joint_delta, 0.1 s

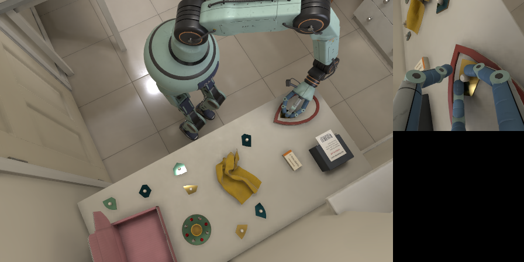R joints -32 59 90 -52 69 -21, 436 98 797, 5 -78 -62, -3 62 -78, 22, tips 0 -19 147, 16 9 146, -16 10 147. Torso joints 283. Base. Camera 365 -456 1933, -16 20 -97, 78 63 0

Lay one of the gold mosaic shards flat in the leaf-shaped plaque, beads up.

R500500500500500500480t500501499i494497499m506496498 B500500500
